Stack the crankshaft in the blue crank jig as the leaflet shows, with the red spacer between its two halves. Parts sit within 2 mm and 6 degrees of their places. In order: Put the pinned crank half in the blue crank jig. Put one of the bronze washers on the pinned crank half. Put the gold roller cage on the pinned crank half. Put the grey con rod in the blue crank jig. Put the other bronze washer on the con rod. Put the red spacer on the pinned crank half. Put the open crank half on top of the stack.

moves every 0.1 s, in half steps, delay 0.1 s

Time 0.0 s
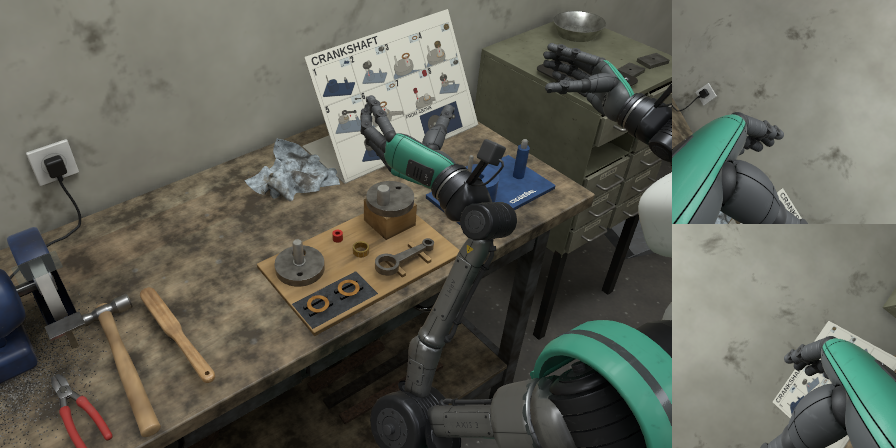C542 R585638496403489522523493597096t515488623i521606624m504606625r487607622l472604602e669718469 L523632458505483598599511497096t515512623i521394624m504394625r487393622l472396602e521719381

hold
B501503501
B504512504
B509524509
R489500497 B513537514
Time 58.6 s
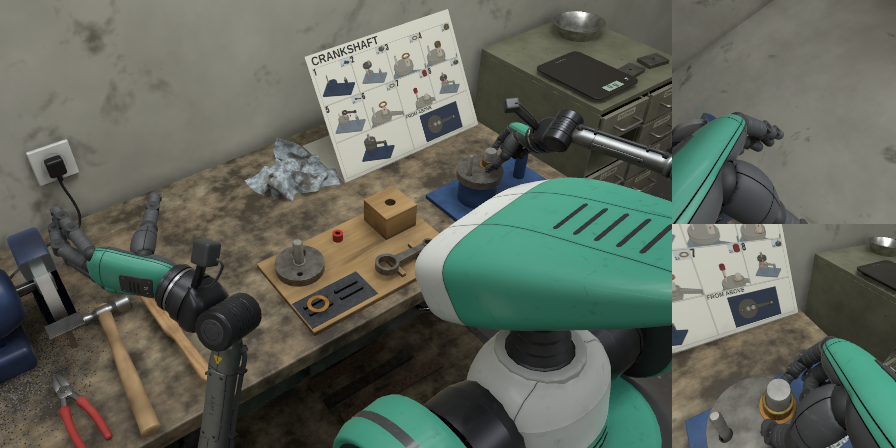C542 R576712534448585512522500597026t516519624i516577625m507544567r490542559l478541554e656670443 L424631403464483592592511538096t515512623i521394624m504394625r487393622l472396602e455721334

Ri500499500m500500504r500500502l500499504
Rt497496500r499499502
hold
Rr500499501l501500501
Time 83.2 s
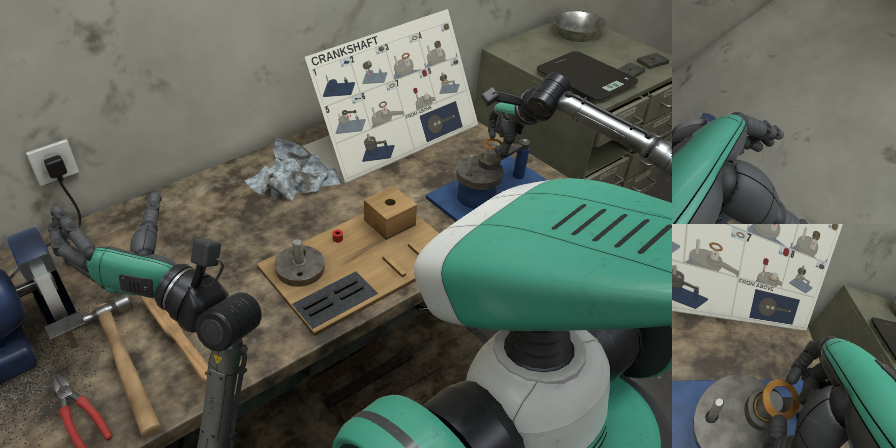C542 R576704535483598502492497600021t516521607i517571608m507544567r490541560l479538555e649673452 L424631403464483592592511538096t515512623i521394624m504394625r487393622l472396602e454721335

R499504501
R499508501
R497512500
R497512500
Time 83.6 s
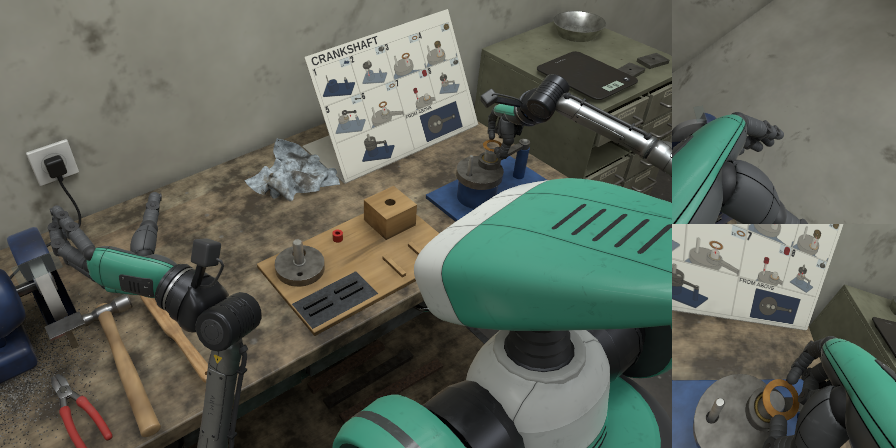C542 R576705535483599502492497600021t516521607i517571608m507544567r490541560l479538555e648673452 L424632403464483592592511538096t515512623i521394624m504394625r487393622l472396602e454721335

R497510500
R499510501
R500510500
R500512500
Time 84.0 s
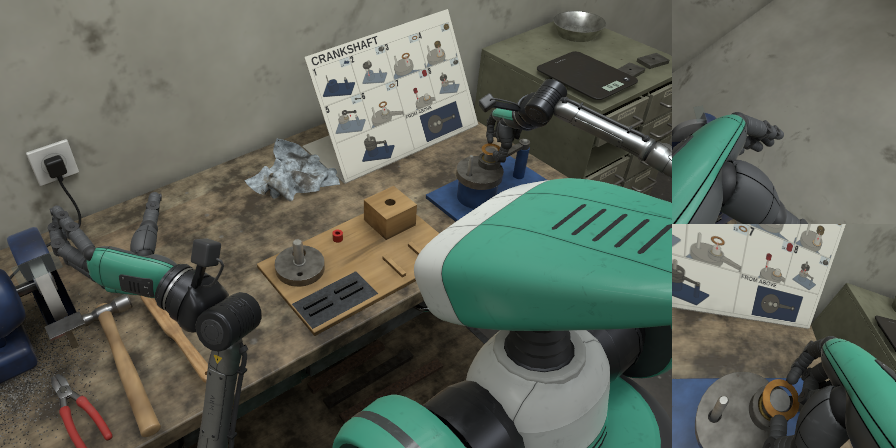C542 R575708535483599502492497600021t516521607i517571608m507544567r490541560l479538555e648673452 L424632403464483592592511538096t515512623i521394624m504394625r487393622l472396602e454721335

R500510500
R500512500
R501512499
R501512499
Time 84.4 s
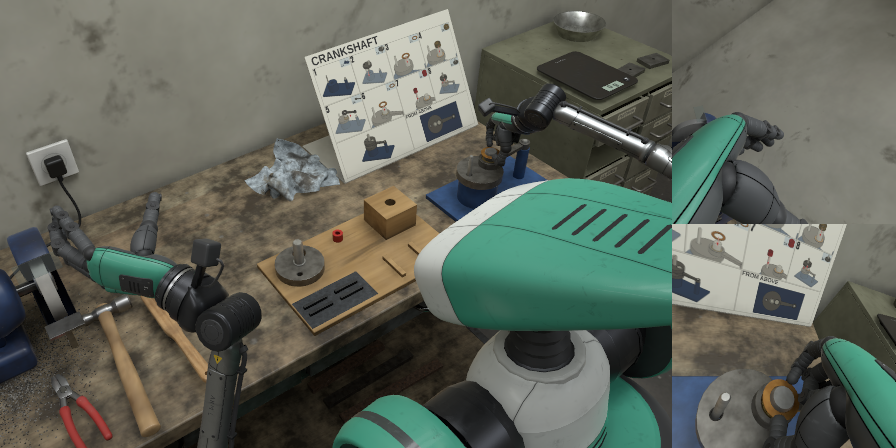C542 R575710535483598502492497600021t517521607i517571608m507544567r490541560l479538555e649673451 L424631403464483592592511538096t515512623i521394624m504394625r487393622l472396602e454721335

R500512500
R500512500
R500508500
R500504500i501497499
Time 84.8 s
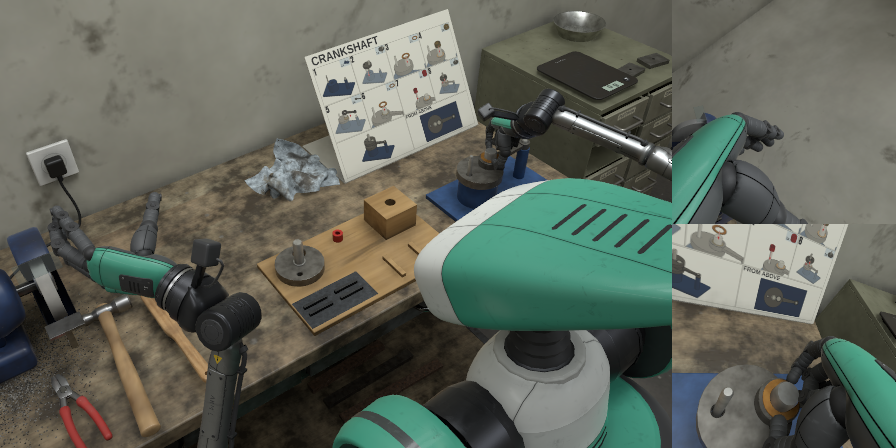C542 R576712535483598502492497600021t517521607i517571608m507544567r490541560l479538555e649673451 L424631403464483592592511538096t515512623i521394624m504394625r487393622l472396602e454721335

R500504500499500501500t500501500
hold
Ri500497499
hold
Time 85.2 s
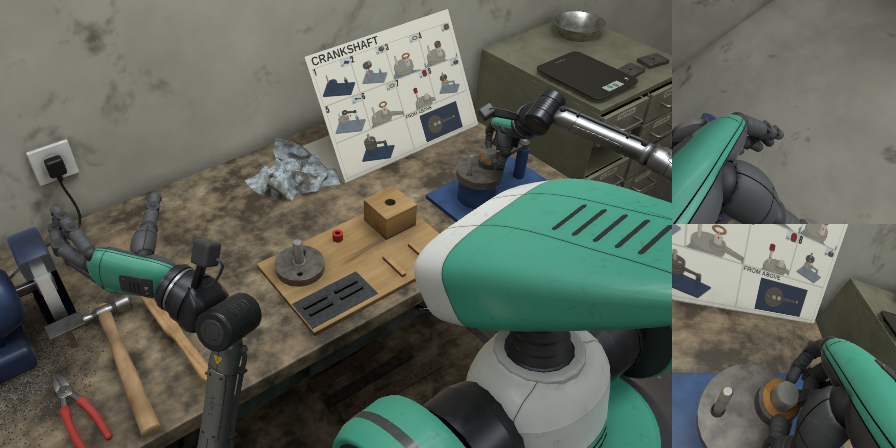C542 R576712535482598501492497600021t517522606i517571608m507544567r490541560l479538555e649673451 L424631403464483592592511538096t515512623i521394624m504394625r487393622l472396602e454721334

R500500500
hold
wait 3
Ri501498499
Rt499500500i500499500
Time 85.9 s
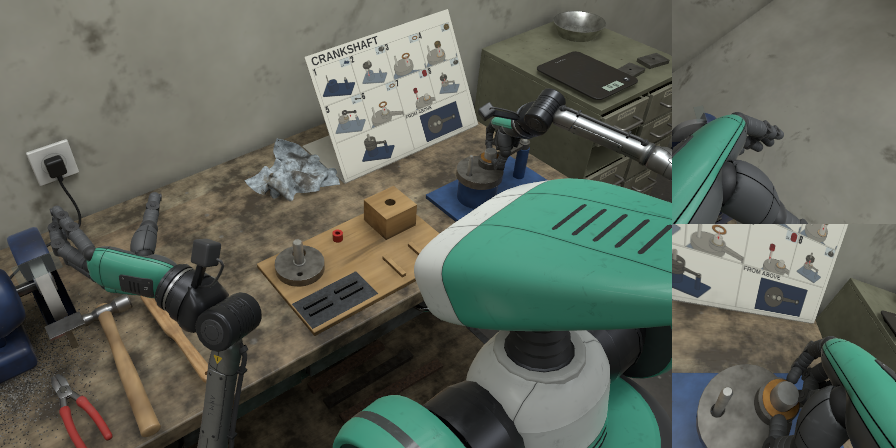C542 R576712535482598501492497600021t517522607i517571608m507544567r490541560l479538555e649673451 L424631403464483592592511538096t515512623i521394624m504394625r487393622l472396602e454721335

Rt500499500i500501500
Rt500498500i500502500
Rt500497500i500503500
Rt498497501i499503500
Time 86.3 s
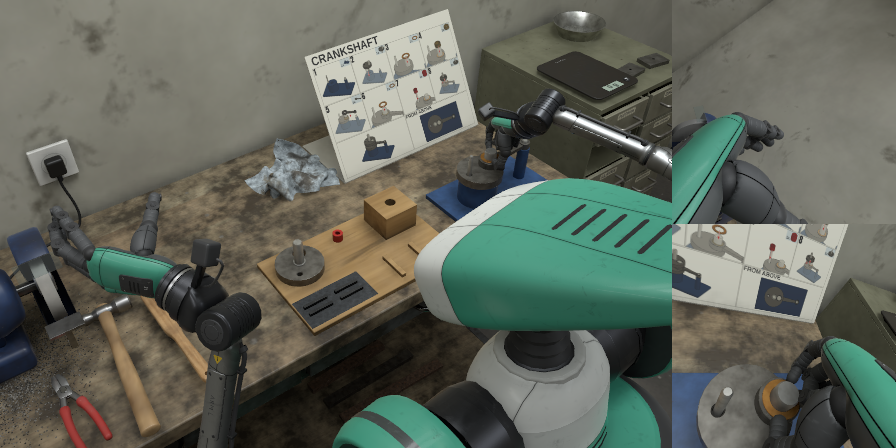C542 R576712535482598501492497600022t517521606i517572608m507544567r490541560l479538555e649673451 L423632403464483592592511538096t515512623i521394624m504394625r487393622l472396602e454721335

Rt498493502i498506501m500500501r500500501l500500501
Rt498492504i498506503m500500504r500499503l500500502
Rt500495502m500500505r500498503
Rt500499501m500500504r500499503l500500502
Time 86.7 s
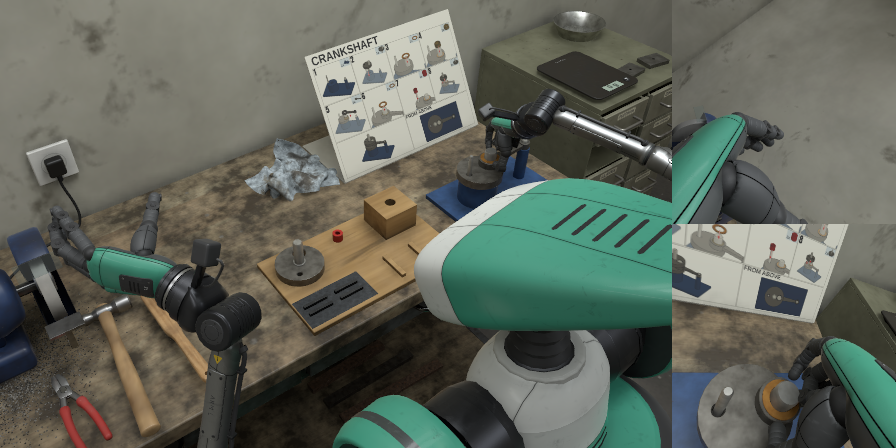C542 R575713535482598501492497600032t515514608i516579609m507544569r490541561l479538556e649673451 L424632403464483592592511538096t515512623i521394624m504394625r487393622l472396602e454721335

R500494500
R503482500m499500503r500500502l500500502
R503468500
R504462499m500500501r500501502
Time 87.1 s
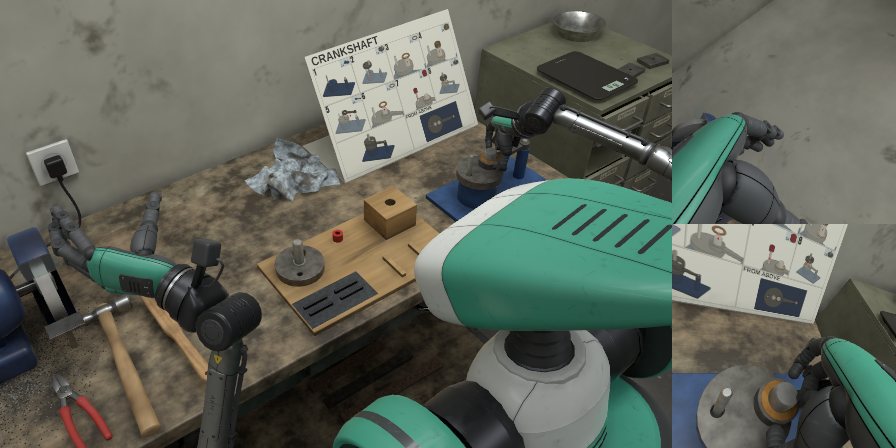C542 R576711535482598501492497600033t515513609i515580611m506543573r490540564l479538558e649673451 L424631403464483592592511538096t515512623i521394624m504394625r487393622l472396602e454721335

R504468499l500501501
R503480500
hold
hold
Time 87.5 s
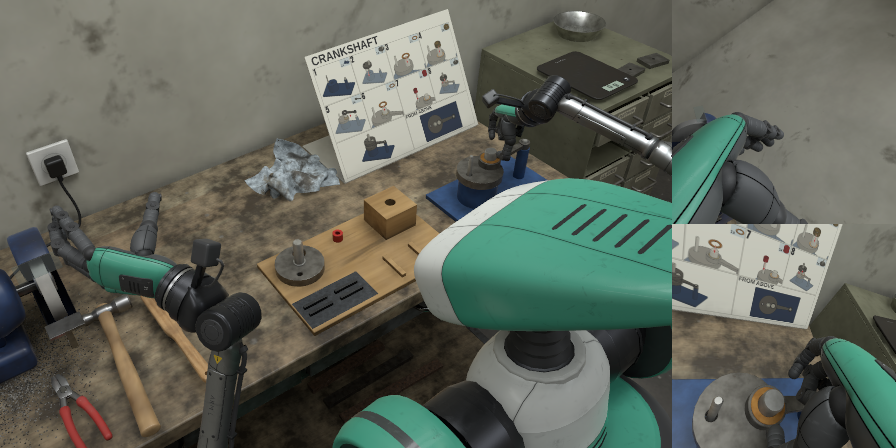C542 R576705535482598501492497600033t515513609i515580611m506543574r490540566l479539560e649673451 L424631403464483592592511538096t515512623i521394624m504394625r487393622l472396602e454721335

hold
Rt501499501i500501502
Rt502495508i499507509
Rt503487513i499516513
Rt498480511i500521509
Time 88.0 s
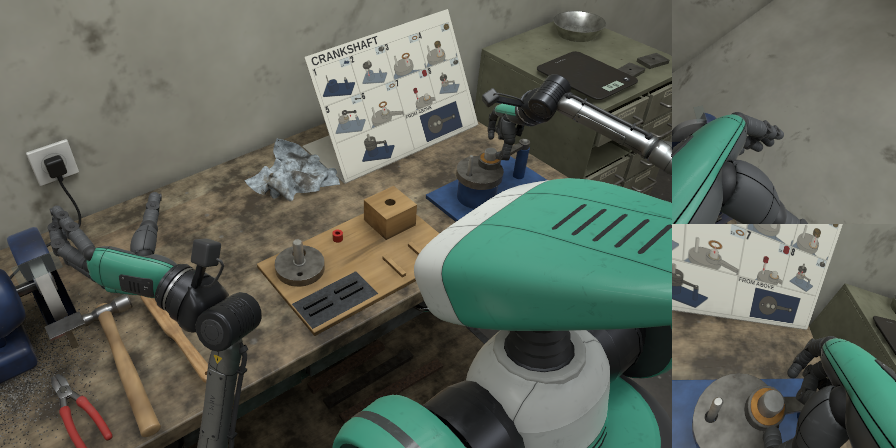C542 R576705535482598501492497600040t517510615i514586618m506543574r490540566l479539560e649673451 L424631403464483592592511538096t515512623i521394624m504394625r487393622l472396602e454721335

Rt498481505i501516503
hold
hold
hold
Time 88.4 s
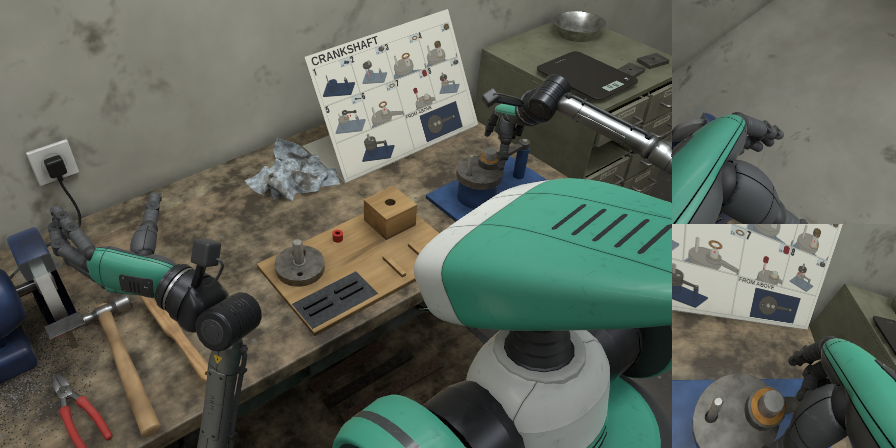C542 R576705535482598501492497600071t515489623i515606623m506543574r490540566l479539560e649673451 L424631403464483592592511538096t515512623i521394624m504394625r487393622l472396602e454721335

R500498497t500502501i500499501
R497486491501502501500t500511501i500494502
R488476484501506504500t500516501i500489502
R460484469501514510500t500512500i500485501
R431500452502520514500t500507500i500488500
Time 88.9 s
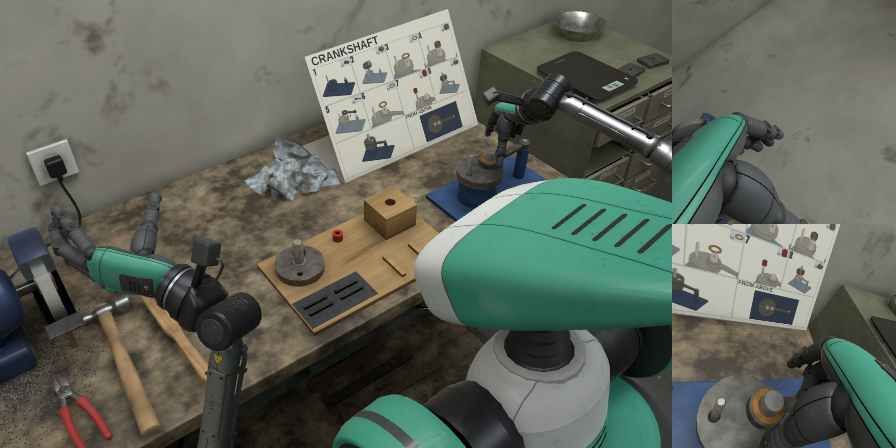C542 R575703534481598502494496600060t515497624i515600625m506543574r490540566l479539560e649672451 L424631403464483592592511538096t515512623i521394624m504394625r487393622l472396602e454721335

R412512443504524516500i500490499
R407512441505526517500t500502498i500489500
R406512440505526517500t500508500i500488500
R406512440505524517500t500512500i500489500
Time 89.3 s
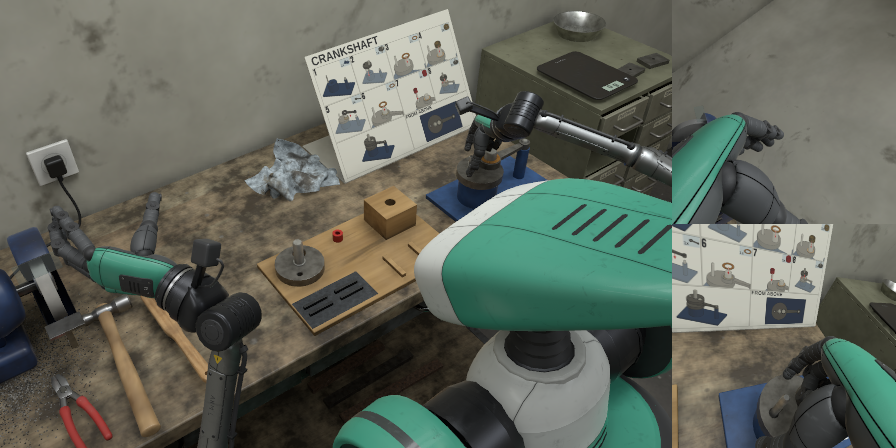C542 R559704523471595509510494599043t515505624i515583625m506543574r490540566l479539560e645675455 L423632403464483592592511538096t515512623i521394624m504394625r487393622l472396602e454721335

R406514440505524517500t500512500i500495500
R406514440504524519500t500510500i500497500e428536543
R406514440504526519500t500504500i501492499m500500499r500500499l500500499e416536542
R407510441505526517500t500499500i500499500m499500500r499500500l501500500e404538540
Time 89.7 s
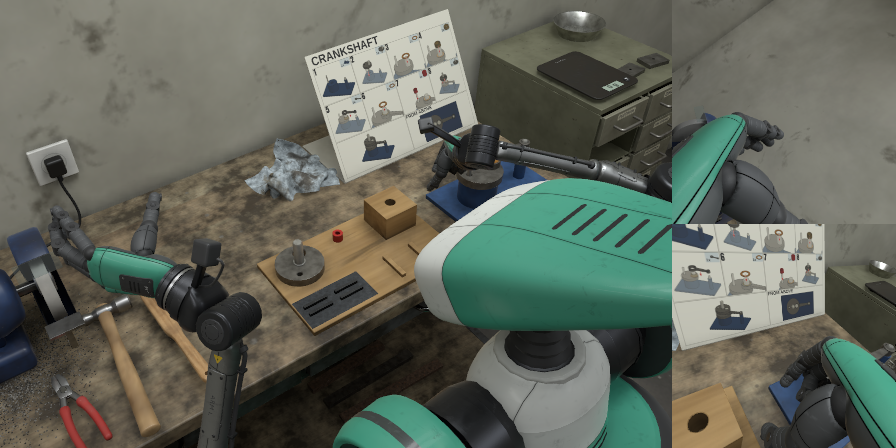C542 R539706511462591518528493596025t515518624i515574625m506543574r490540566l479539560e633682463 L424631403464483592592511538096t515512623i521394624m504394625r487393622l472396602e454721334

R406512440505524517500t500499500i500499500m499500500e393542534
R405514441505524517500t500502500i499503500m500500501e387540526
R406516443504524519500
R407520444504526519500i500501500
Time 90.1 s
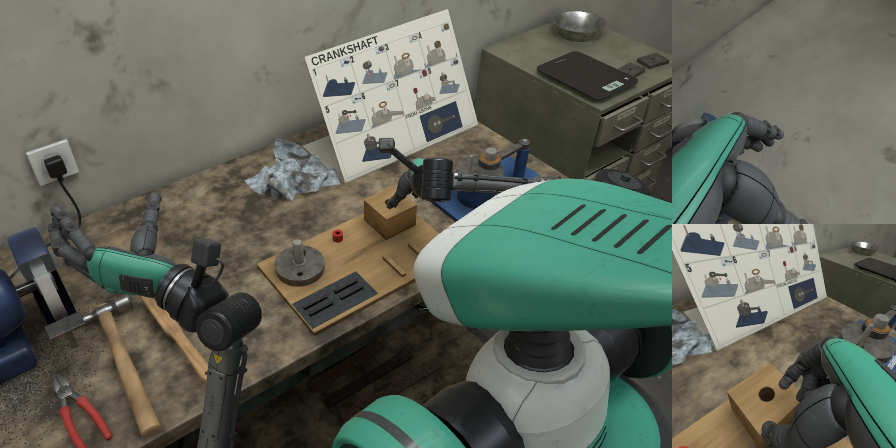C542 R520709499455585528546495589023t515519624i515571625m506543574r490540566l479539560e612690470 L423632403464483592592511538096t515512623i521394624m504394625r487393622l472396602e454721335

R415538459504524516500
R429554476505522514500
R454556494502516511500e451526488
R476544503503510509500
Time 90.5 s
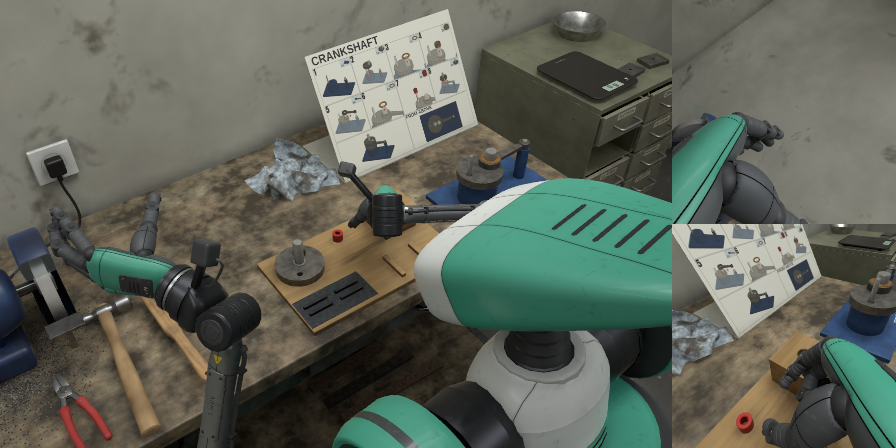C542 R502716491452579538561498580021t515521624i515572625m506543575r490540566l479539560e591698469 L423632403464483592592511538096t515512623i521394624m504394625r487393622l472396602e455721334

R491522505
R497508503
hold
hold
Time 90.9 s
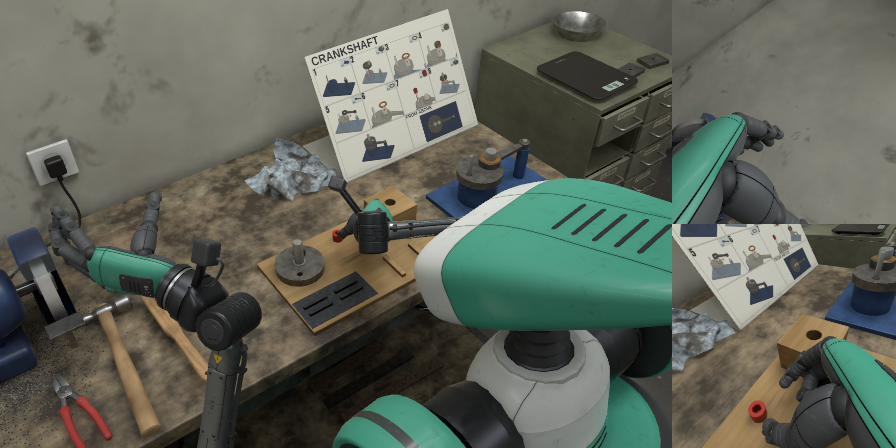C542 R499722492451576542564500577021t515521624i515572625m506543575r490540566l479539560e588700468 L424631403464483592592511538096t515512623i521394624m504394625r487393622l472396602e454721335

R488512508
R477524516
R472534520499500499500
R475536517
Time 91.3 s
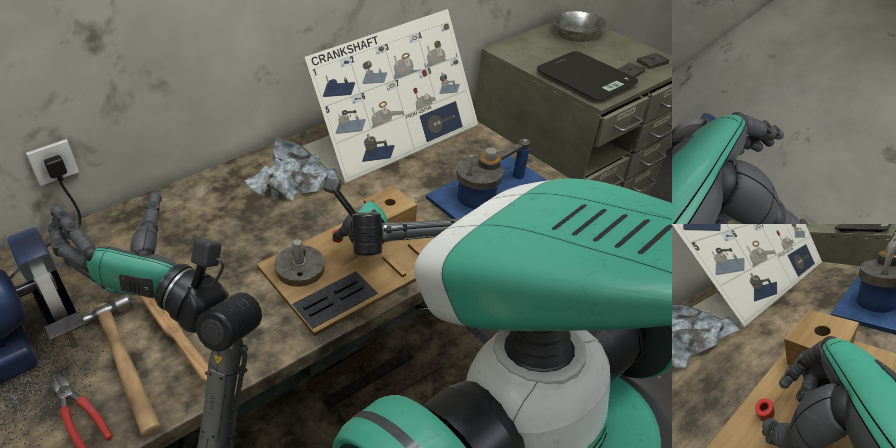C542 R496725494451577541564500577021t515521624i515572625m506543575r490540566l479539560e586701467 L424632403464483592592511538096t515512623i521394624m504394625r487393622l472396602e454721335

R483532514
R488526508
R496514504
hold
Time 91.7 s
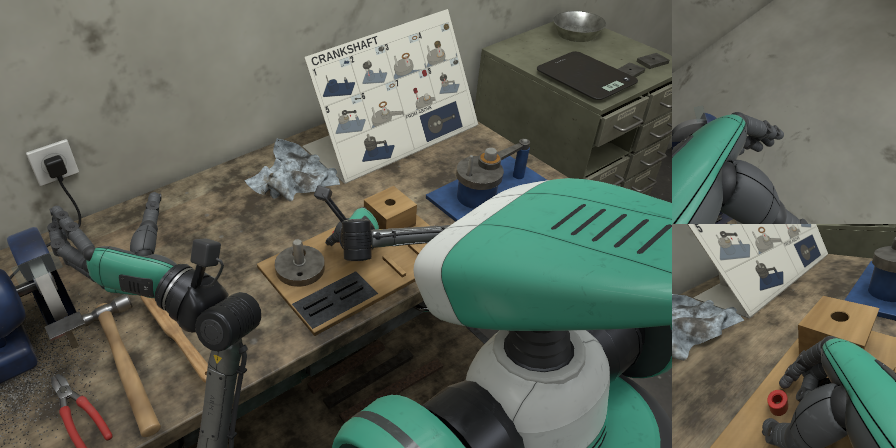C542 R492731497451577541564500577021t515521624i515572625m506543575r490540566l479539560e583703466 L423632403464483592592511538096t515512623i521394624m504394625r487393622l472396602e454721335

hold
Rt500503500i500498500
Rt500505500i500496500
Rt500505500
Rt500505500i500496500
Rt500504500i500496500
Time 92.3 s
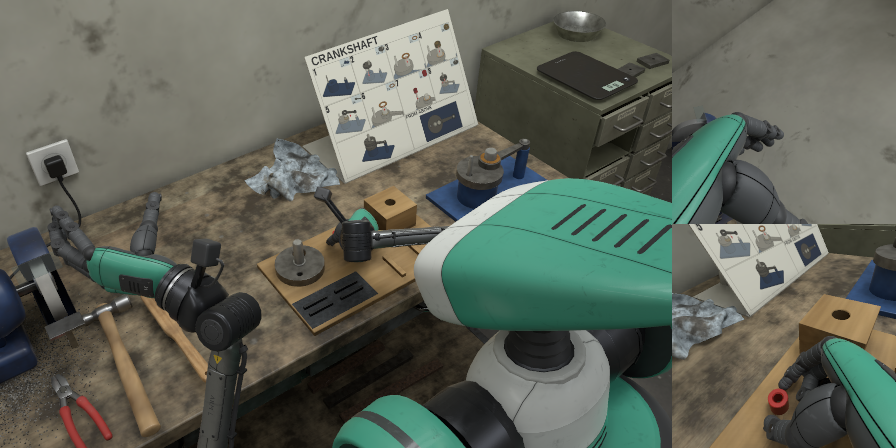C542 R492731497451577541564500577016t515525624i515569625m506543575r490540566l479539560e583704466 L423632403464483592592511538096t515512623i521394624m504394625r487393622l472396602e454721335

Rt500504500i500496500
Rt500504500i500496500
Rt500504500i500496500
Rt500505500i499500500
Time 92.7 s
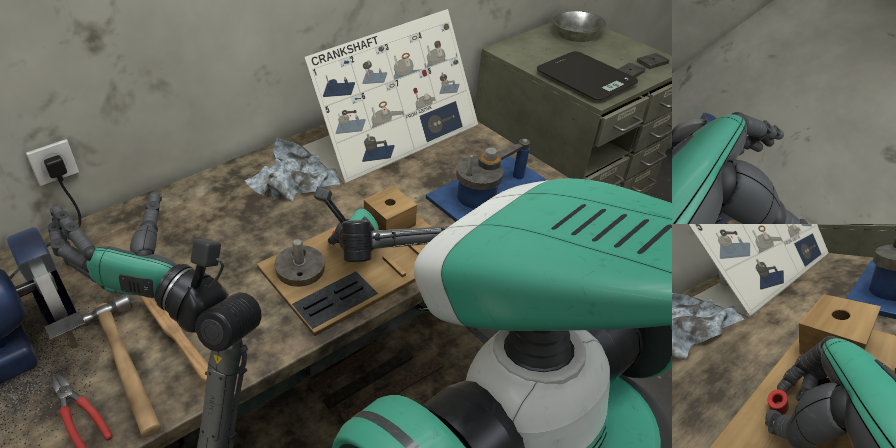C542 R492731497451577541564500577009t515530625i516565625m506543575r490540566l479539560e583704466 L423632403464483592592511538096t515512623i521394624m504394625r487393622l472396602e454721335

Rt500504499i500496499m500500499r500500499
Rt500509497i501490497m500500497r500500497l500500498
Rt501513495i503485495l500500497
Rm500500497r500500497
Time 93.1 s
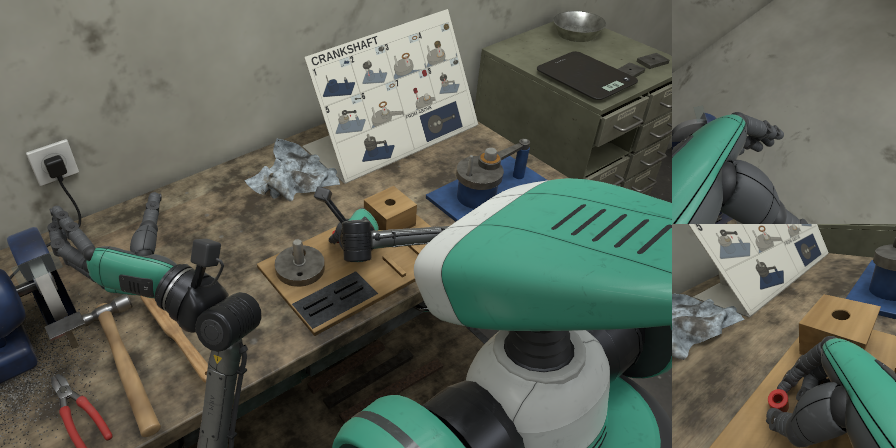C542 R492731497451577541564500577006t515532624i515564625m506543573r490540565l479539558e583704466 L423632403464483592592511538096t515512623i521394624m504394625r487393622l472396602e454721335

Rt501514496i502486496m500500497r500500497l501501497
Rm500500497r500500497
Rm500500497r500500497l501501498
Rt502514496m500500497r500501497l500500498
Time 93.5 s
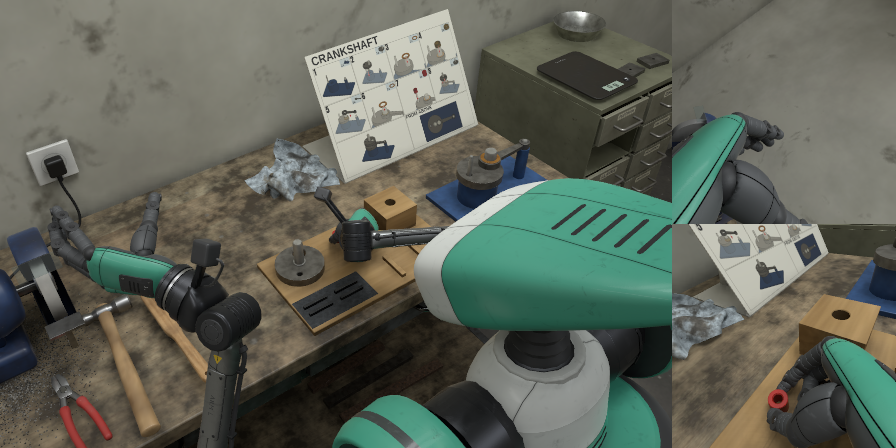C542 R492731497451577541564500577006t515532624i516563625m506544569r490540561l479540555e583704466 L423632403464483592592511538096t515512623i521394624m504394625r487393622l472396602e454721335

R500496500
R503478500m500500497r500501497l500500498
R508454500e505478509
R528430507m500500497r500501498l500501498e523468516
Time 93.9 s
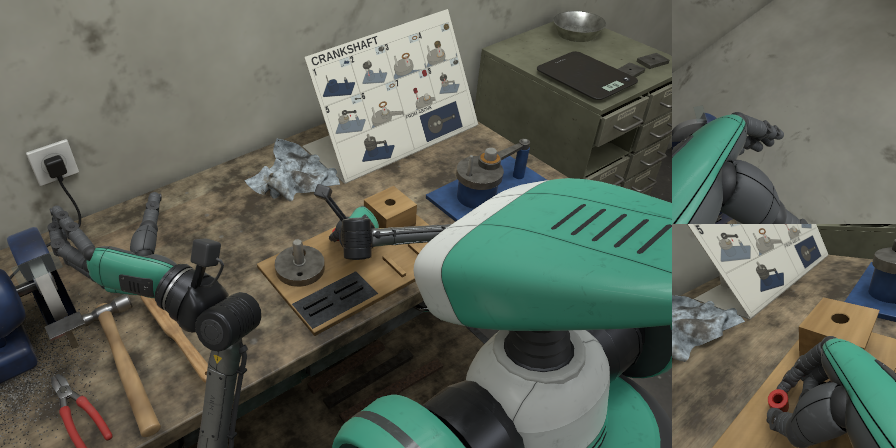C542 R493729497451577541564500577006t515532624i515563625m507544566r490541558l478540552e583703466 L423632403464483592592511538096t515512623i521394624m504394625r487393622l472396602e454721335

R553420513e545466519
R580432519e572474518
R598448523m500502499r500501499l500501500e593476512
R608460525e606476505
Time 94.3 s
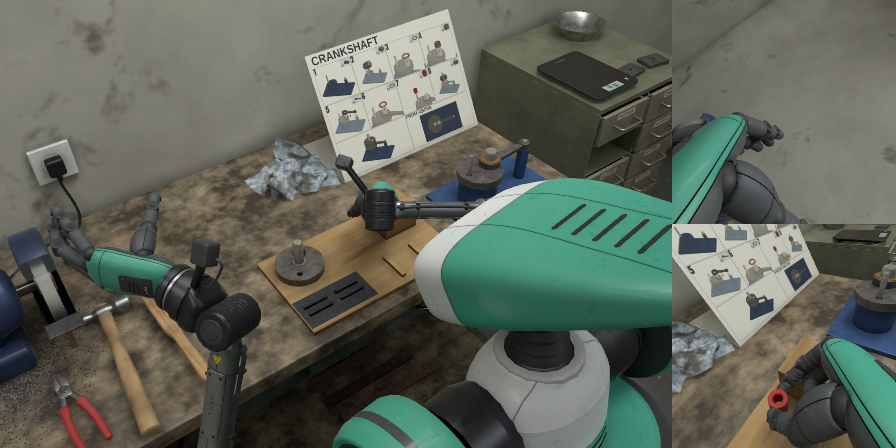C542 R505715500451577541564500577006t515532624i515563625m507544563r490542556l478541551e592697470 L423632403464483592592511538096t515512623i521394624m504394625r487393622l472396602e455721334

R608460525e609472497
R608462525e609468488
R608462525
R608462525
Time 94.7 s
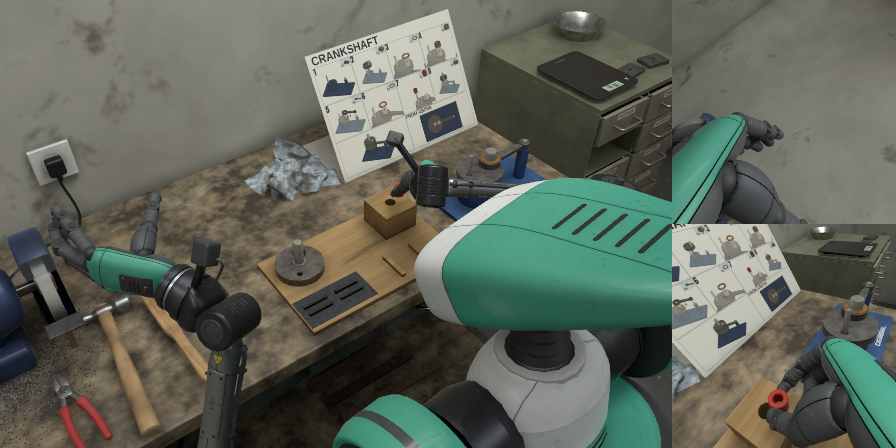C542 R527707505451577541564500577007t515532624i515563625m507545562r490543556l478542551e614691469 L423631403464483592592511538096t515512623i521394624m504394625r487393622l472396602e455721334

R608462525
R608460525
R607462524
R602470531
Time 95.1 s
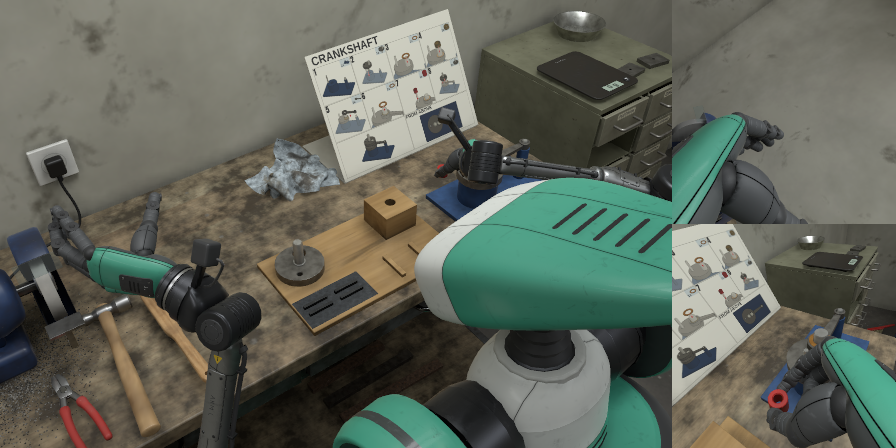C542 R549699510451577541564500577007t515532624i515563625m507545562r490543556l478542551e636682461 L424632403464483592592511538096t515512623i521394624m504394625r487393622l472396602e455721334

R593480536
R568494538
R543506534
R518508522
